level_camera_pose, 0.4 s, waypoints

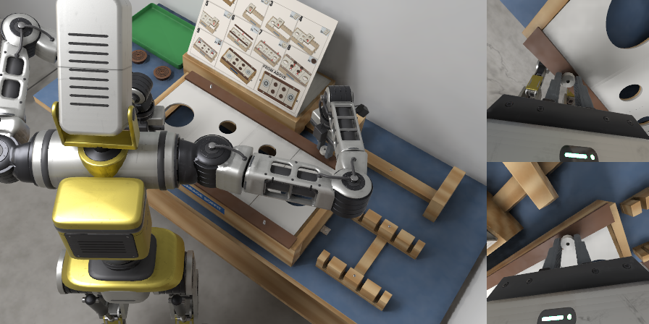R 264 1226 927, -1 100 0, 54 0 -84, 25. L -223 1233 950, 0 100 0, 100 0 0, 25. Base. Camera 2208, 3 81 58, 100 -3 0
R566807482499600500554500416025 L444808488500600500600500500025 B500500500

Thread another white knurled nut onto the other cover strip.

R566807482500600500554500416009 L444809488500600500600500500010
